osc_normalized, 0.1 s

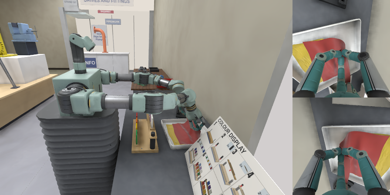R 730 -96 109, 41 -2 -91, -77 53 -36, 0, tips 0 -7 144, 5 5 144, -9 4 143. L 722 86 108, 38 -2 -93, 87 36 35, 3, tips 0 10 145, 4 -4 143, -11 -7 144. Base. Camera 332 -832 617, 8 93 -37, 100 -8 1

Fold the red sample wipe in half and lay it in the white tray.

[0.000, -0.003, 0.000, 0.000, 0.000, 0.000, 0.94, 0.000, 0.000, 0.000, 0.000, 0.000, 0.000, 0.000, 0.000, 0.000, -0.002, -0.002, 0.003, 0.000, 0.000, 0.000, 0.97, 0.000, 0.000, 0.000, 0.000, 0.000, 0.000, 0.000, 0.000, 0.000, 0.000, 0.000, 0.000]
